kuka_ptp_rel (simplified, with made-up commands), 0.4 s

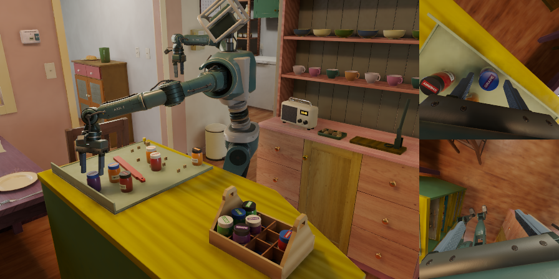R joints 138 62 -123 110 -67 94 -138, 399 -310 302, 0 0 -100, 0 -100 0, 110. L joints 89 73 -105 56 88 -72 70, 437 668 91, 2 20 -98, 100 -9 0, 66. Torso joints 476. Base. Camera -252 1667 624, 21 -91 -34, -97 -22 -1

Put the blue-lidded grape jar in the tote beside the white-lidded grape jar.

L: PTP_REL {A1 -1.67, A2 -0.49, A3 0.01, A4 -0.70, A5 0.62, A6 1.55, A7 -0.16}
L: GRIP(56.2)
